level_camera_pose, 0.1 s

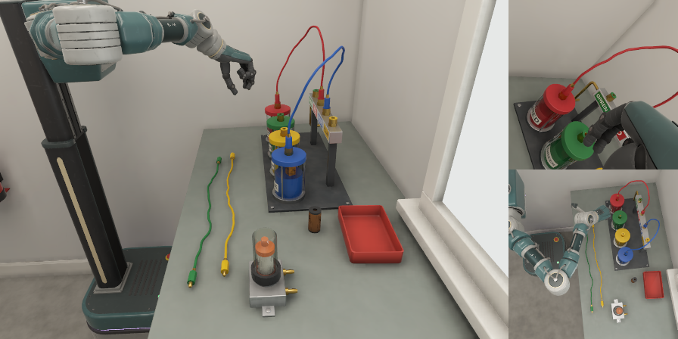R -55 289 1008, 15 99 5, 77 -15 62, 29, tips 15 25 124, 24 69 125, 6 69 125, -10 40 67, -21 39 60. Base. Camera 1356, -2 49 87, 100 5 0
R486572502515599505577485562029t500500500i500500500m500500500r500500500l500500500 B500500500

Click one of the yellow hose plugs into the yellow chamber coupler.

R481583507513599510586484549029
